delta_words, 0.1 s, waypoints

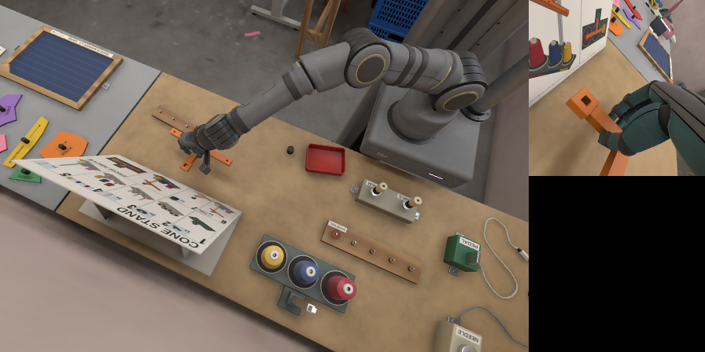R -166 696 333, 0 100 0, -89 0 46, 13, tips 13 26 104, 18 52 105, 3 51 105. Base. Camera 761, 5 93 36, 100 -5 0

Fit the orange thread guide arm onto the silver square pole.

R right 0 close 13t501514496i499493498m500493497 B501501500
